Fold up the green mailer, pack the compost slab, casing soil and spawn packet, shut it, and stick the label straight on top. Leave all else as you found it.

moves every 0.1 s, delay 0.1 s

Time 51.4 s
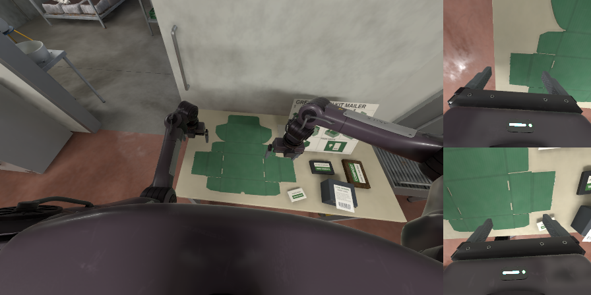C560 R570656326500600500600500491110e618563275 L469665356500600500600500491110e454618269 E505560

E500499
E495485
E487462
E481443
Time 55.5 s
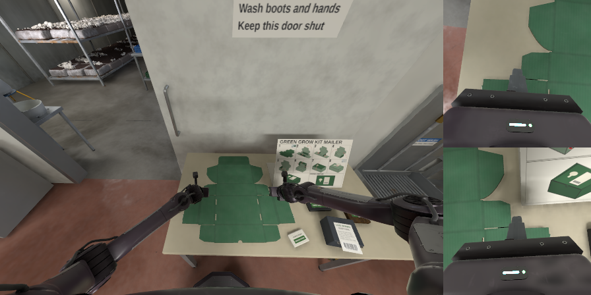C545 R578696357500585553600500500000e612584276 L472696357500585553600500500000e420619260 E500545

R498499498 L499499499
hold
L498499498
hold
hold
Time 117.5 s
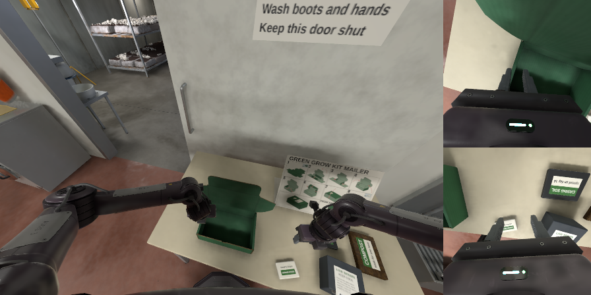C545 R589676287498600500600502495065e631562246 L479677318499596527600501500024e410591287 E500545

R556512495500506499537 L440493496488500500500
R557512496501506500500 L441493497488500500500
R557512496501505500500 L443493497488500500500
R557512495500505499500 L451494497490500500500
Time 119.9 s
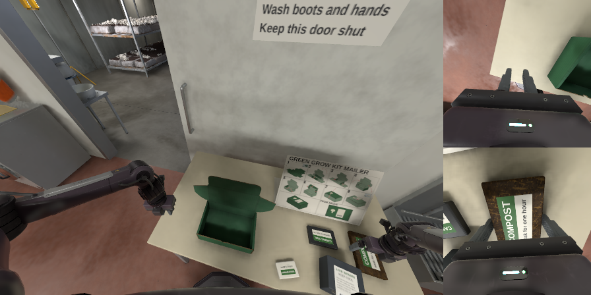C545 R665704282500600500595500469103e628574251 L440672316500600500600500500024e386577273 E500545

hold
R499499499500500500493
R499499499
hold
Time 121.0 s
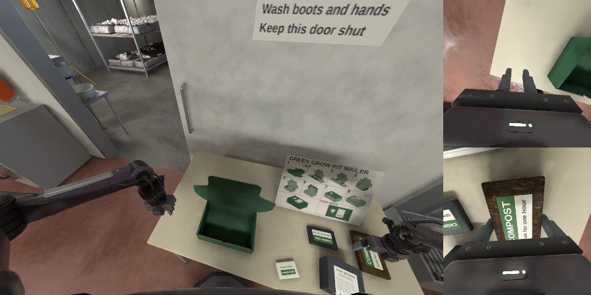C545 R664698282500600499595500470100e630569247 L440672316500600500600500500024e386577273 E500545

R481468497500478500500
R474476498499471500500
R468482499500468500500
R463485500500470500500
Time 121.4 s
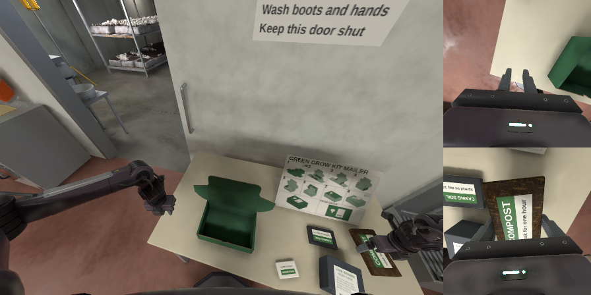C545 R658685282500600500600500495100e633558237 L440672316500600500600500500024e386577273 E500545

R455487502500475501500
R448490504500481501500
R445494504500485500500
R444496504500487500500
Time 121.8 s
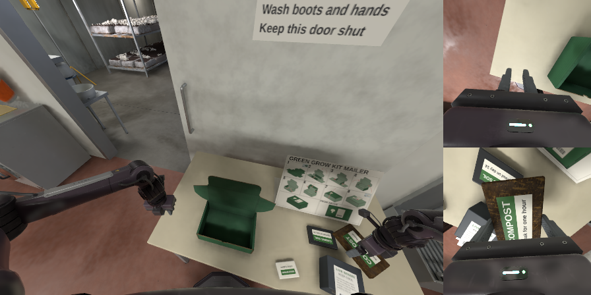C545 R638679283500600500592500539100e633554232 L440672316500600500600500500024e386577273 E500545

R443497505500488500500
R443497505500488500500
R444497504500488501500
R444497504500488501500
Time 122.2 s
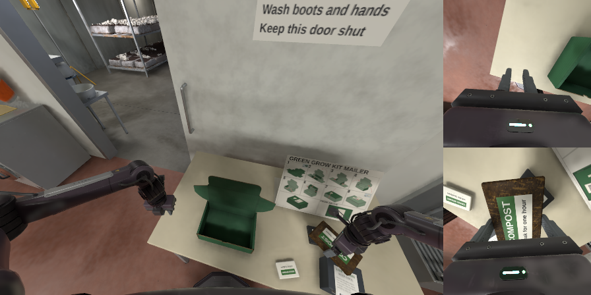C545 R614678285501600500583500556100e633556235 L441672316500600500600500500024e387577273 E500545

R444497504500488500500e497513528
R444497504500488500500
R445496506500488500500
R444497503499488500500
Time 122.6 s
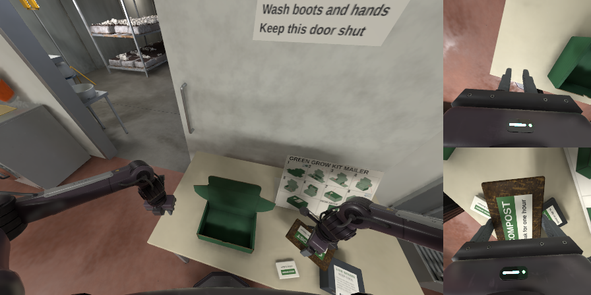C545 R589677288500600500571500571100e632562246 L441672316500600500600500500024e387577273 E500545

R445497504500488500500
R445497505500488500500
R445497508500489500500e471519548
R445498511500490501500e465517548
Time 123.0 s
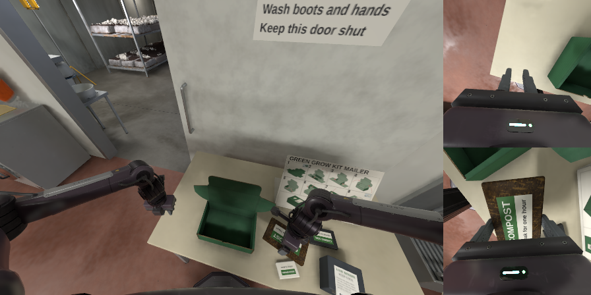C545 R565676290500600500557500582100e625570263 L441672316500600500600500500024e387577273 E500545

R446499514500490500500
R447500514500490500500
R447500514501491500500 L500499499
R447501515501491500500
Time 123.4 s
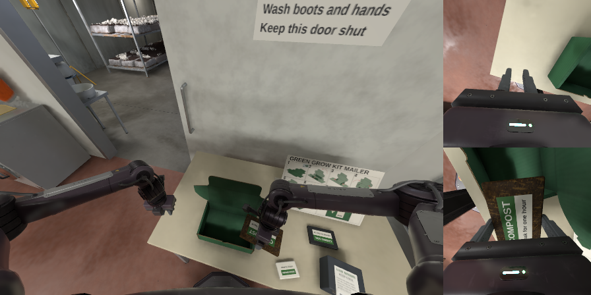C545 R545676295500600499545500589100e608578283 L441672316500600500600500500024e387577273 E500545

R448502517500490501500e449508529
R450503519500490501500
R459504518501492500500
R469503514501494500500
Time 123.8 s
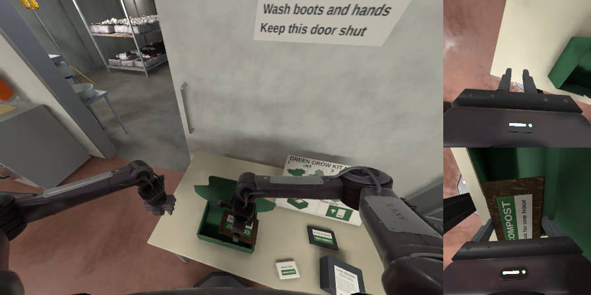C545 R519677304500600500530500596100e587582295 L441672316500600500600500500024e387576272 E500545

R484501508500497501500
hold
hold
hold
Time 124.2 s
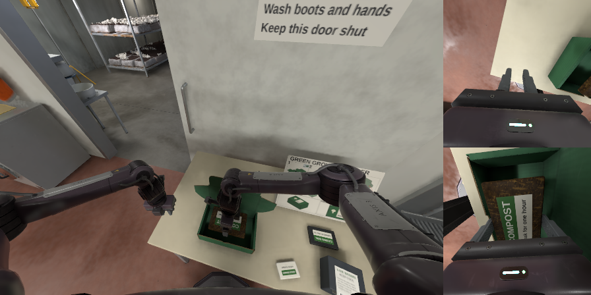C545 R511678308500600500524500597100e579583298 L441672316500600500600500500024e388576272 E500545

hold
hold
R501499499
hold
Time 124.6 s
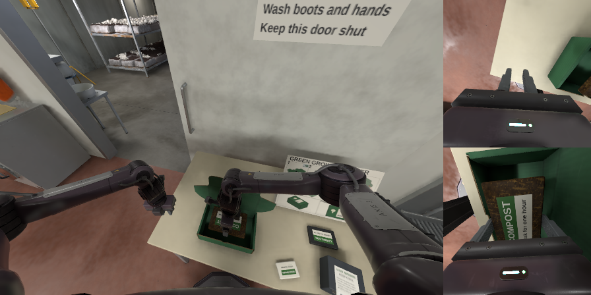C545 R510679308500600500524500597100e579584298 L441672316500600500600500500024e387576272 E500545

R502499499
hold
hold
hold
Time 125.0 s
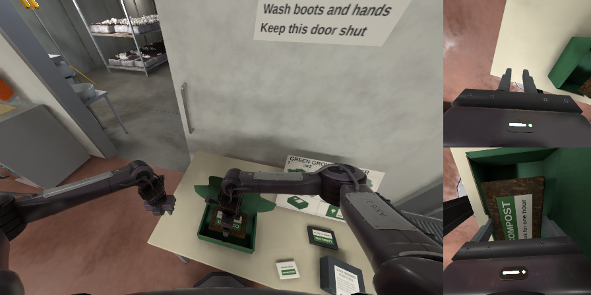C545 R511679308500600500524500597100e579583298 L441672316500600500600500500024e387576272 E500545

R501508501
R501518502
R501527501
R501532500
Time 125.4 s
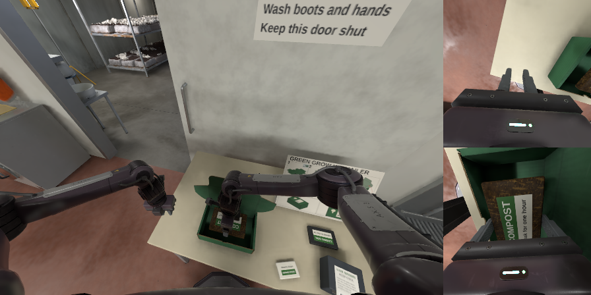C545 R511683309500600500524500597100e578585298 L441672316500600500600500500024e387576272 E500545

R501535499
R501534499
R501526499e489509497
R501518499501500500510
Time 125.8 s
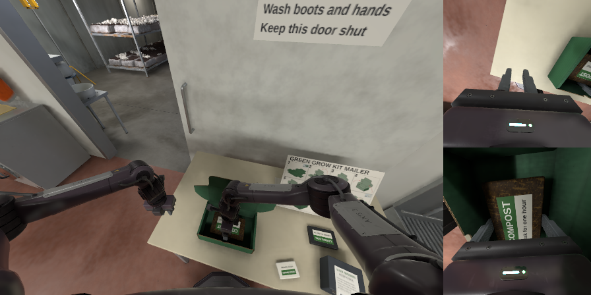C545 R511700309500600499524501597100e574592295 L441672316500600500600500500024e387576272 E500545

R500508499
hold
R501500499
hold
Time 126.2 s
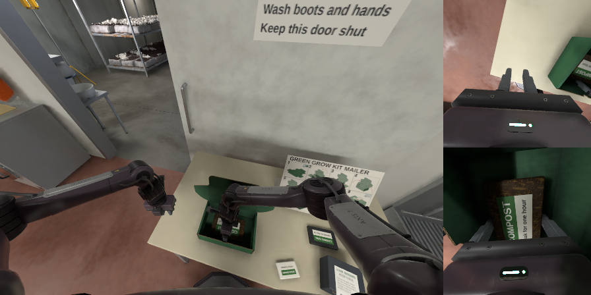C545 R511703309500600500524500597108e572594294 L441672316500600500600500500024e387576272 E500545

hold
hold
hold
R501488499
R501476499
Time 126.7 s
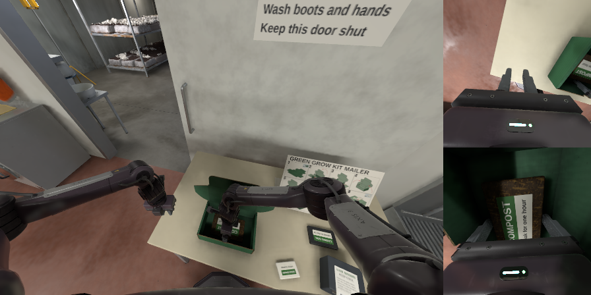C545 R511703309500600500524500597110e572594294 L441672316500600500600500500024e387576272 E500545

R500466499
R501461497
R500457497
R504460495499500500486e509481507
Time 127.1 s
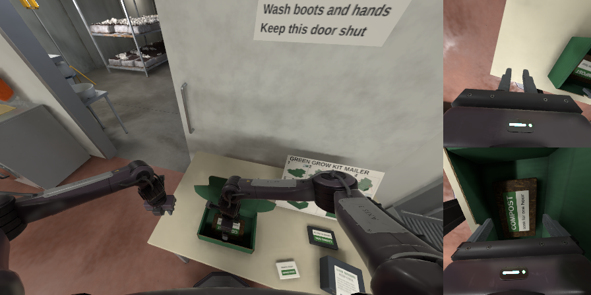C545 R511687309500600500524500597110e577589296 L441672316500600500600500500024e387576272 E500545

R523475489
R544491483
R554498479
R555498478500499500500
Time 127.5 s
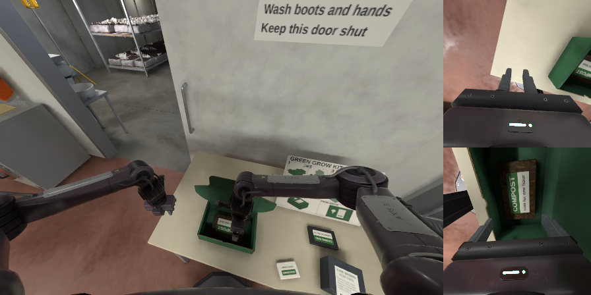C545 R523678303500600500524500597098e589582295 L441673316500600500600500500024e388576272 E500545

R554498478
R553499479e544484470
R552500481
R552501484
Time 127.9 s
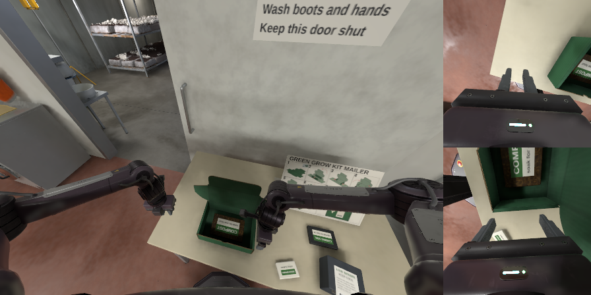C545 R546678295500600500523500597096e609577283 L441672316500600500600500500024e387576273 E500545

R553504489
R554507496
R555510502
R555512505500499500500
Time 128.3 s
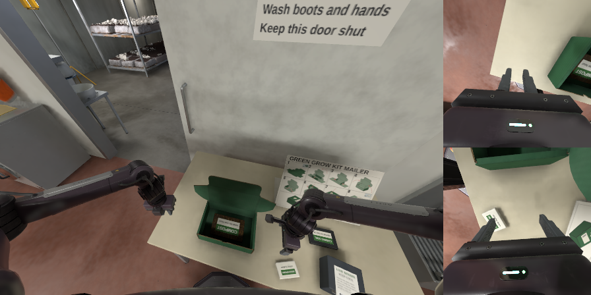C545 R569680291500600500523500597096e624570265 L441672316500600500600500500024e387577273 E500545

R555512506
R554512506
R553512506
R554512506
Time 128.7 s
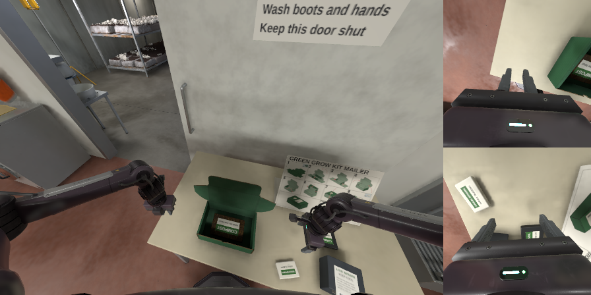C545 R593686294500600499523501597096e630566253 L441672316500600500600500500024e387577273 E500545

R554512506e501497498
R552511506
R544509506
R534507503
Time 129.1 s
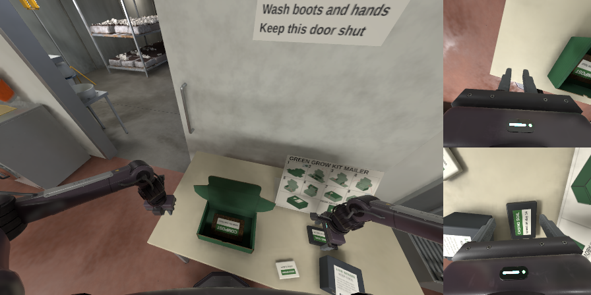C545 R617691297500600499523501597096e630564251 L441672316500600500600500500024e387577273 E500545

R518503502
hold
hold
hold
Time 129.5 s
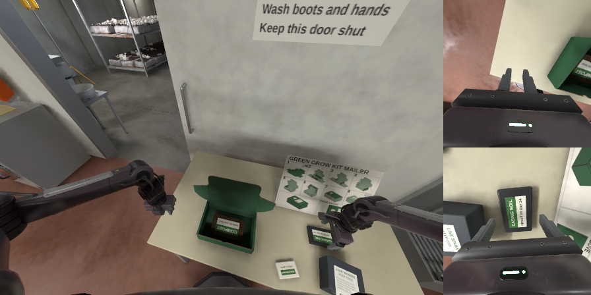C545 R623693298500600500522500597096e630565251 L441672316500600500600500500024e386577273 E500545

hold
hold
R499499498
R498499498
hold
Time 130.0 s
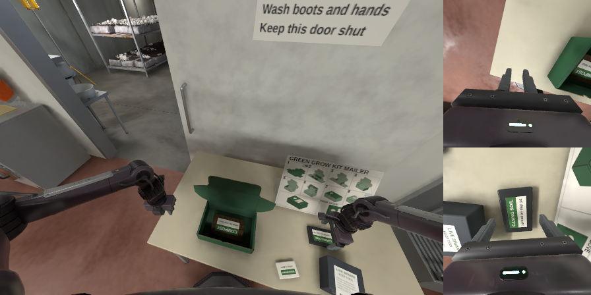C545 R623693298500600500523500597096e630565251 L441672316500600500600500500024e387577273 E500545

hold
hold
R497507499
R496515499
R497517499
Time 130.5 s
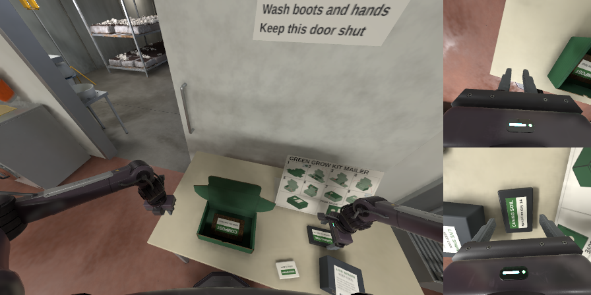C545 R623694298500600500523500597096e630566252 L441672316500600500600500500024e387577273 E500545

R499516500501500500495
R500515499
R499512499500500500495
R498506500500500500495
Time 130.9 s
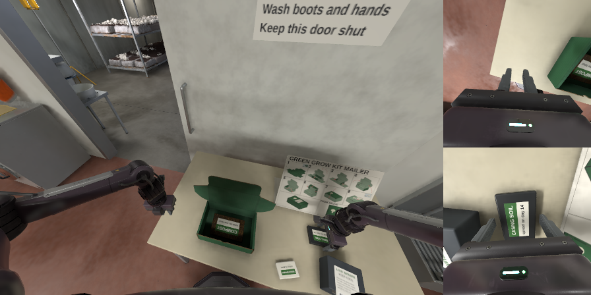C545 R622702298500600500523500597091e628570255 L441672316500600500600500500024e387577273 E500545

hold
R499499499500500500495
hold
R500499499500500500495
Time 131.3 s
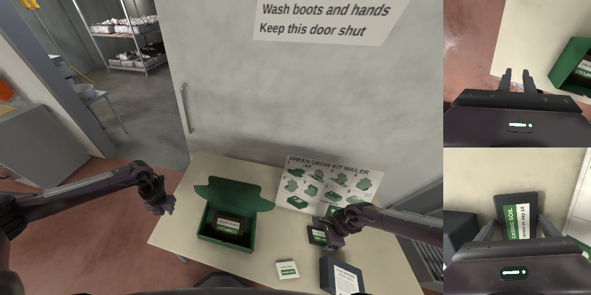C545 R622703298500600500523500597086e627571256 L441672316500600500600500500024e387577273 E500545

hold
R499499499500500499495
hold
hold
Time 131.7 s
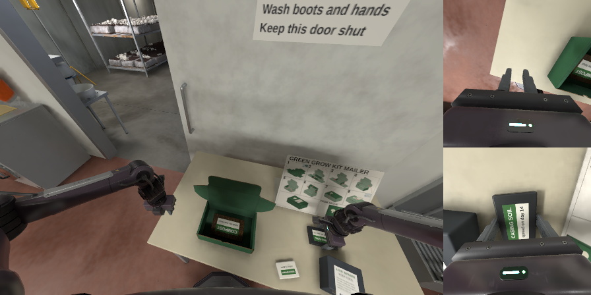C545 R622703298500600500523500597080e627571256 L441672316500600500600500500024e387577273 E500545

hold
R500486499500500500495
R498472499
R490465498
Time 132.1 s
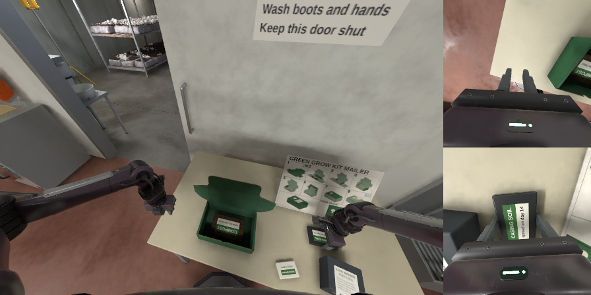C545 R622701298500600499523501597079e628570255 L441672316500600500600500500024e387576273 E500545

R479466496500500500504
R465474495
R454484493
R449489493e498500509
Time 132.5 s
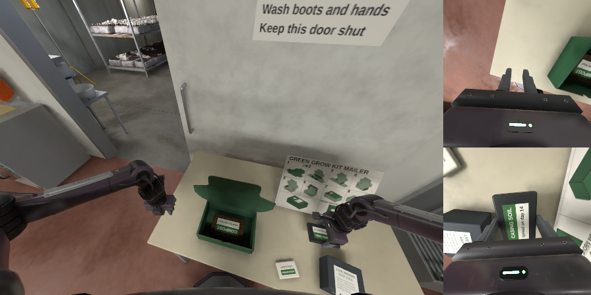C545 R613688297500600500523500597079e631564249 L441672316500600500600500500024e386577273 E500545

R447490492e496503514
R447489493e495505516 Le501497503
R447489492e493508519
R448489492e490510523
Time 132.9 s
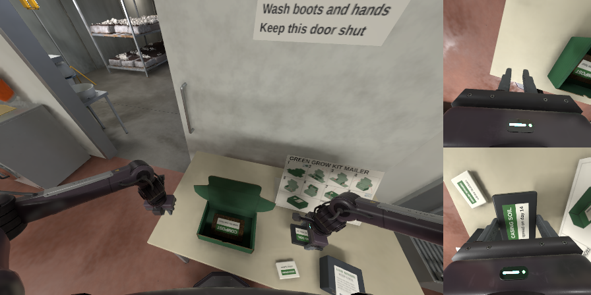C545 R591683294500600500523500597079e630564253 L441672316500600500600500500024e387576273 E500545

R448490493e488511527
R448490494500501500500e484513531
R448491496e479513536
R449493501
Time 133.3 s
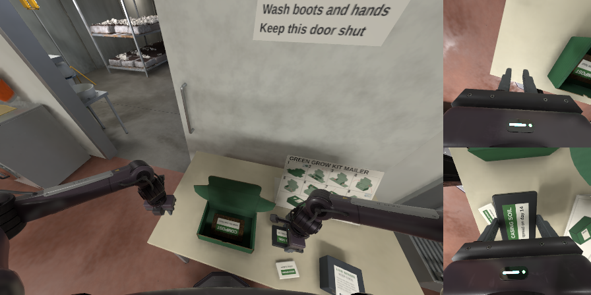C545 R568679291500600500523500597079e625569264 L441672316500600500600500500024e387576273 E500545

R449496507
R450499512
R450500516
R451500518
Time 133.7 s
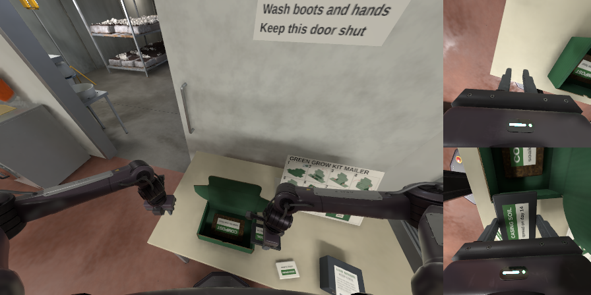C545 R546677294500600500524500597079e611576281 L441672316500600500600500500024e387576273 E500545

R451500518e455509530
R451500518e453507526
R453500518e454507521
R459501515e460506515
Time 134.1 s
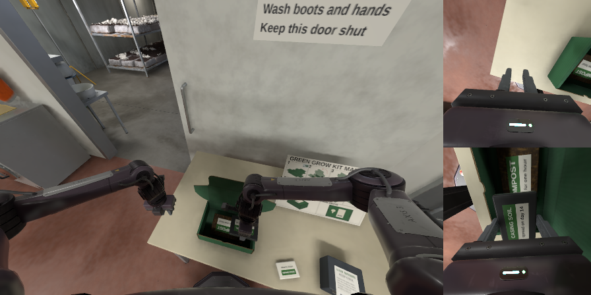C545 R524678303501600500524500597079e592581294 L441672316500600500600500500024e387576273 E500545

R469500511501501501500
R484499505
hold
hold
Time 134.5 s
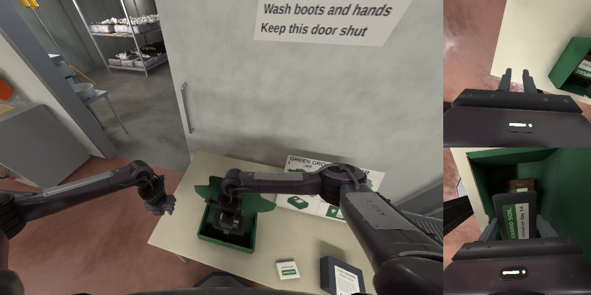C545 R511678308500600500524500597079e579583298 L441672316500600500600500500024e388576273 E500545

R502499499
hold
hold
R501499500
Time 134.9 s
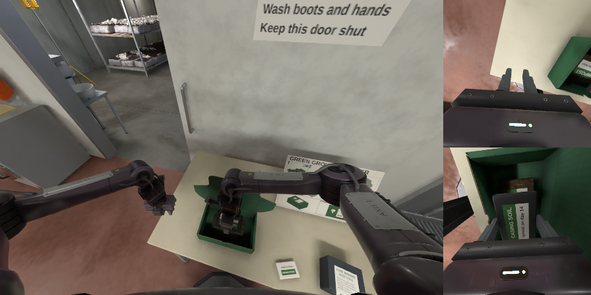C545 R510678308500600500524500597079e579583298 L441672316500600500600500500024e387576273 E500545

R502499500
hold
hold
hold
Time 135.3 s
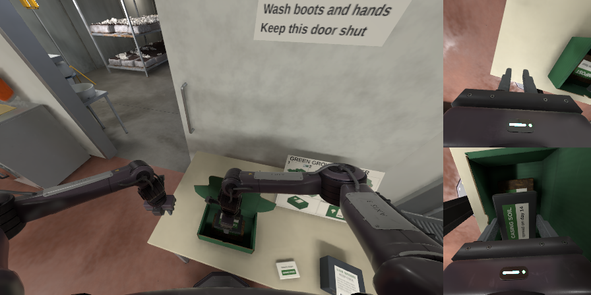C545 R511678308500600500524500597079e579583298 L441672316500600500600500500024e387576273 E500545

hold
R500510501
R500523502
R500533501
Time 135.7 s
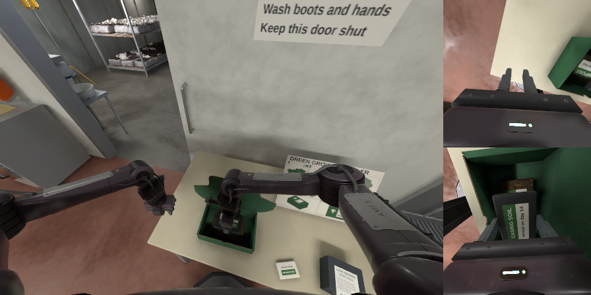C545 R511682309500600500524500597079e579584298 L441672316500600500600500500024e387576273 E500545

R500537499
R501531499
R501519499500500500515
R501508499
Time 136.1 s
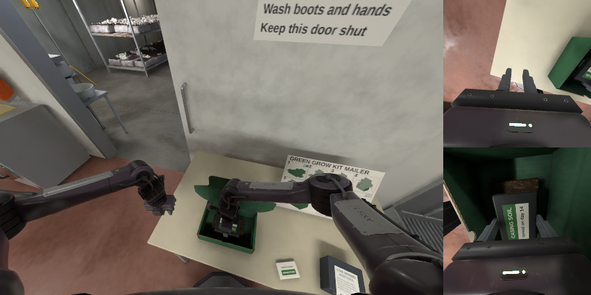C545 R510696309500600500524500597079e575591295 L441672316500600500600500500024e387576273 E500545

R501502499
hold
hold
hold
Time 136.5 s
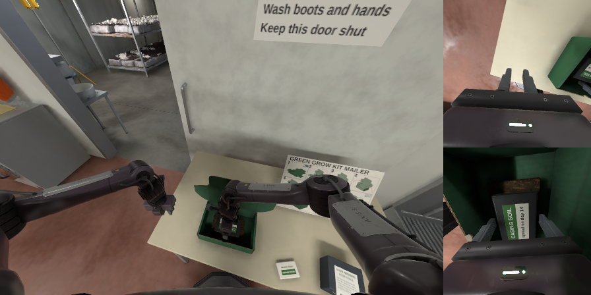C545 R511697309500600500524500597094e574592295 L441672316500600500600500500024e387576273 E500545

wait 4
R502499499
hold
hold
hold
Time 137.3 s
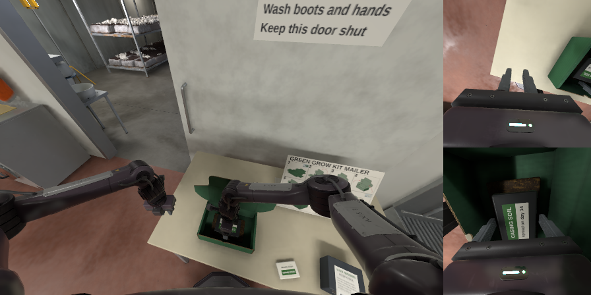C545 R511697309500600499524501597094e574592295 L441672316500600500600500500024e387576273 E500545

R501488499
R501477499e505488506
R501472498
R500471497
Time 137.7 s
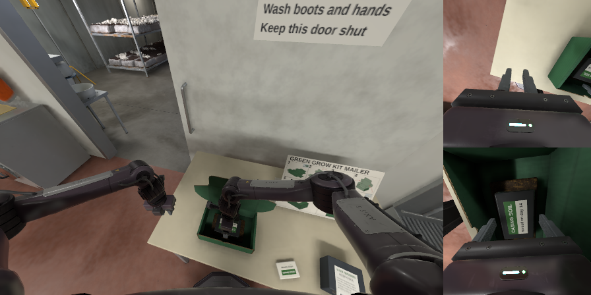C545 R511691309500600500524500597094e576589296 L441672316500600500600500500024e387576273 E500545

R500470497
R504471495500499500477
R520481485500497500500
R539493475500495500500
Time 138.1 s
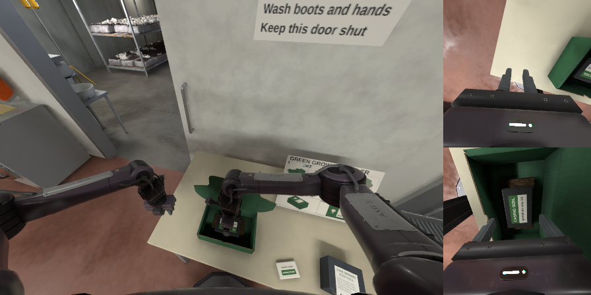C545 R512678307500600500523500597094e580584298 L441672316500600500600500500024e387576273 E500545

R548498470500494500500e544492483
R549498469500493500500e544489480
R547499470500493500500e543488477
R547499470500494500500
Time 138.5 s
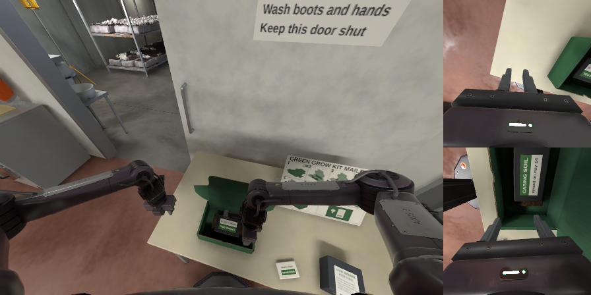C545 R532678295500600500514500599071e597581291 L441672316500600500600500500024e387576273 E500545

R546499471500494500500
R545501471500493500500
R544508471500493500500
R542515471500494500500
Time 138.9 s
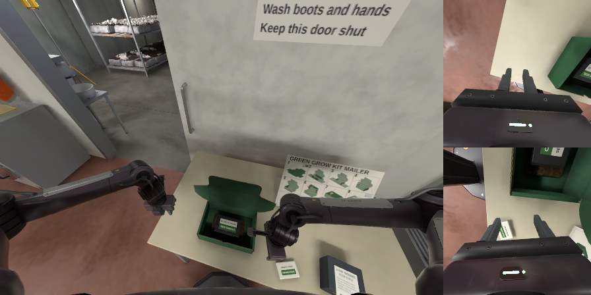C545 R552678282500600500504500600071e616575276 L441672316500600500600500500024e387576273 E500545

R539523472500494500500
R536527474500494500500
R531525478500494500500
R523519483500495500500
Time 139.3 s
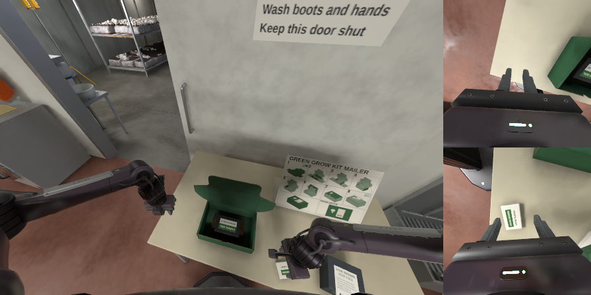C545 R568688271500600500495500600071e626572259 L441672316500600500600500500024e387576273 E500545

R512511491
R504503497
hold
hold
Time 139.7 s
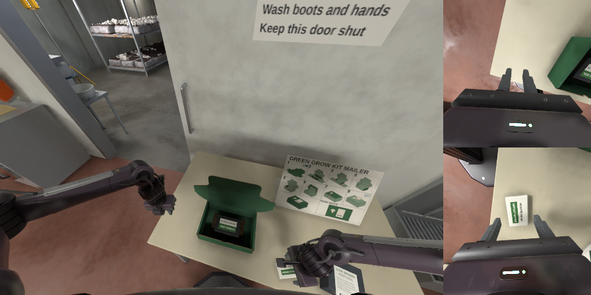C545 R573692268500600500492500600071e628571254 L441672316500600500600500500024e387576273 E500545

hold
hold
R498500499e498500506
hold
hold
